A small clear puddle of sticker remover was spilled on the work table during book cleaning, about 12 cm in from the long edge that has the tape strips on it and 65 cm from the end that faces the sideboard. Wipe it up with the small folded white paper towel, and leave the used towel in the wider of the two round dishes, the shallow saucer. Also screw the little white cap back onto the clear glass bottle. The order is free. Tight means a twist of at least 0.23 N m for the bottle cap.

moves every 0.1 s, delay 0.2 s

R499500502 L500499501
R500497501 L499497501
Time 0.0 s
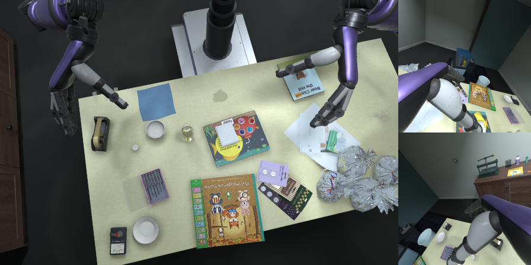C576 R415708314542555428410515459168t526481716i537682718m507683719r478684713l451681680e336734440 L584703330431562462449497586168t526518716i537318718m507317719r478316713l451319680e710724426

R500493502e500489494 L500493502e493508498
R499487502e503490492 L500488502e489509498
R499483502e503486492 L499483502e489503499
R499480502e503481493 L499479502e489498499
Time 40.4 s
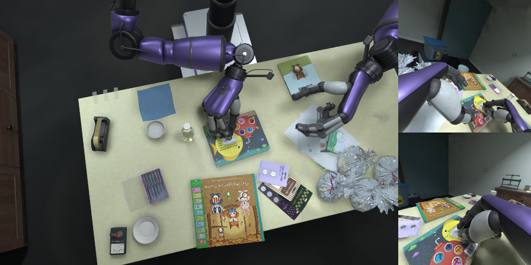C576 R533779318517580442423473441000t526569719i541588720m512592721r483570615l463568604e430729402 L598735328415553496496500600095t527478717i541357720m511357719r483430615l463432604e718700473

R501486502t502522492i497490496m498486493r500500495l501500495
R500475502t502527491i497489496m498485493r500500495l501501495
R499471504t502523492i497491497m498487494r500500495l501501496e503492490
R499471509t502520493i498493497m499488494r500501495l501501496e503492490
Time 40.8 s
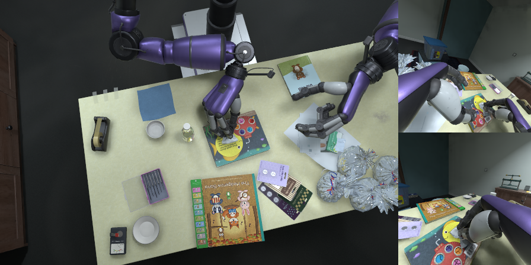C576 R533775318517580442424474441000t526570718i541585719m511592720r483570612l463569601e430729402 L598735328415553497496500600095t527478717i541357720m511357719r483430615l463432604e718700473

R499473514t502522492i497491496m499487493r500501495l501501496e503495494
R498475519t503525491i497490496m499485493r500501495l501501496e504497497
R498478520t503528489i497489495m499484492r499501495l500501496e505504504
R499483517t503529489r499501495l500501496e508516516
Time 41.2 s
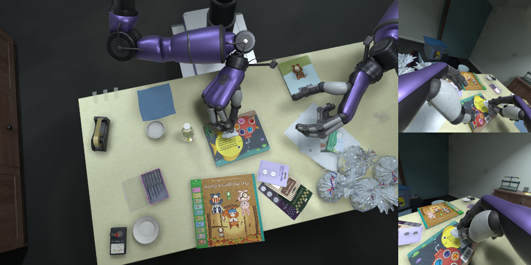C576 R533763322518580443424475441000t526571718i541585719m511592720r483571606l463570596e429727399 L598735328415553497496500600095t527478717i541357720m511357719r483430615l463432604e718700473

R500488513r499501496l500501496e510522522
R500494508r500502497l500501497e509515515
Rr500502498l500502498e505505506
Rr499503498
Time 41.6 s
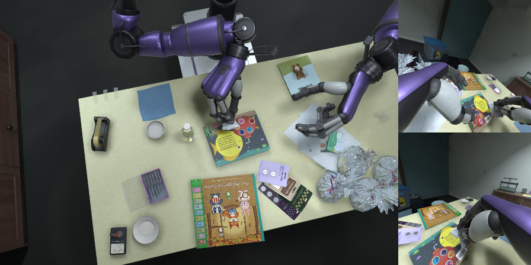C576 R532756329518581444424475440000t527571718i542585719m512592721r483571601l462572591e430732405 L598735328415553497496500600095t527478717i541357720m511357719r483430615l463432604e718700473

R500499501t502526490i496490496m498485492l500501499
Rt502520493i497493497m498488494r499502498l500500499
Rt501514496i498496499m499490496r500502498l500500499
hold
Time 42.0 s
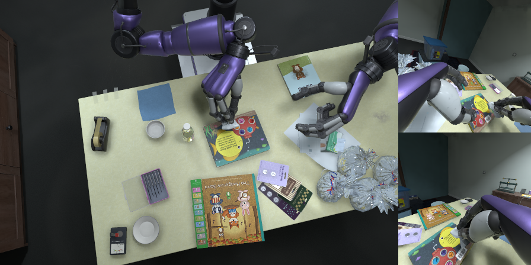C576 R532756329517580443423474441000t527571718i541585719m511592721r482574598l461574589e430733407 L598735328415553497496500600095t527478717i541357720m511357719r483430615l463432604e718700473

Rr500501500l501500500
R500498501
Rt501515495
hold
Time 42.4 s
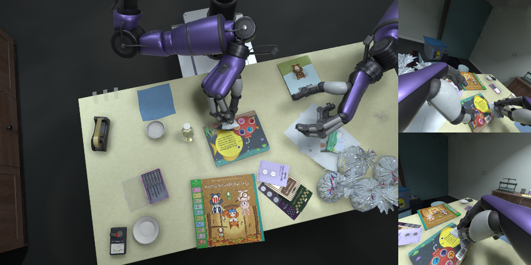C576 R532756329517580443423474441000t526570718i541586719m511592721r482575597l461574588e431733407 L598735328415553497496500600095t527478717i541357720m511357719r483430615l463432604e718700473

hold
R499502510500501500500e508515518
R498506520500503499500e514528536
R496510531500505499500t501516495i499494498m499490495e518535550
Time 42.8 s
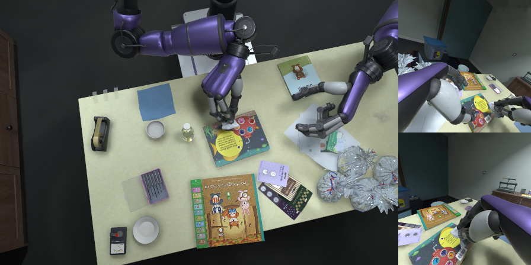C576 R532756329517580443423474441000t526570718i541586719m511592721r482575597l461574588e431733407 L598735328415553497496500600095t527478717i541357720m511357719r483430615l463432604e718700473

R495512536499506499500t502520493i498492497m499488494e520535558
R494515542498507500500t502523492i497491496m499486493e522534564
R493516545497508500500t502526490i497490495m498485492e522529565
R494518544498508500500t503529489i497489495m498484491e521524565
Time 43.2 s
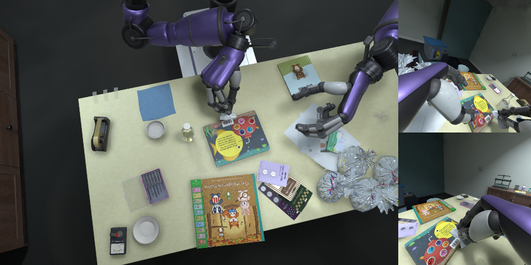C576 R530760342515582444420478445000t527570718i541585719m512592721r482575597l461574588e436747427 L598735328415553497496500600095t527478717i541357720m511357719r483430615l463432604e718700473

R495520539498507500500t503530488i497488495m498483491e520519564
R496523530498506500500e518514560
R497525523t503529489e516510555
R498525516e512506545
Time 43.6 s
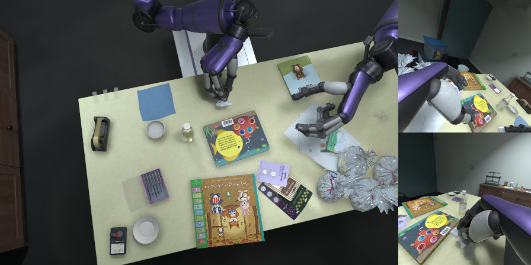C576 R528768359511581443415478453000t527571718i542585719m511592721r482575597l461574588e443758455 L598735328415553497496500600095t527478717i541357720m511357719r483430615l463432604e718700473

R498523513e506502528
R498520510499501500500e501500511
R498517508i496489496l501499501
R499510505t502520492i498497498m499491494r500499503l501499502
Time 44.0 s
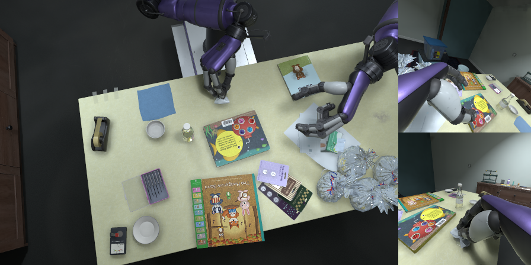C576 R527778365509581442414478455000t527571718i542585719m512592721r482575597l461574588e446760476 L598735328415553497496500600095t527478717i541357720m511357719r483430615l463432604e718700473

Rt501500497i501510500m499506497r500499507l502497508
Rt500487499i501517500m500517499r500494512l502495510
Rt500482501i501518502m500519500r500496513l501497508
Rt499481502i499517501m500515501r500498509
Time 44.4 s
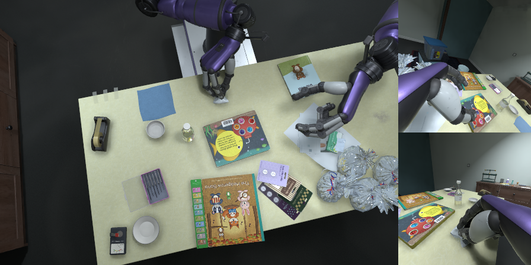C576 R527782367509580441413477455000t527572716i542590718m511595718r483574603l462571594e445760479 L598735328415553497496500600095t527478717i541357720m511357719r483430615l463432604e718700473

Rt500491501i499510500m500505500r500501505l501500503
Rt500497500r500500503l501500503
Rm500499500l501500503
Rl500500503
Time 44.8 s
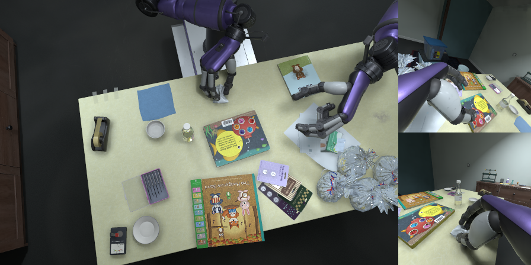C576 R527782367509581442413478455032t526552718i542609719m511612719r483571614l462569600e445760479 L598735328415553497496500600095t527478717i541357720m511357719r483430615l463432604e718700473

hold
R500496501503501501500
R500492501507501503500
R501490500508502503500
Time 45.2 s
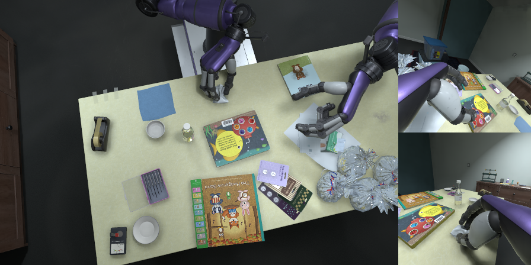C576 R526782367509581442413478455033t526552717i542611719m511612719r483570616l462568604e445760479 L598735328415553497496500600095t527478717i541357720m511357719r483430615l463432604e718700473

R501491500508502503500e530499492
R501494501505501503500e524499497
hold
R500499501499501500500
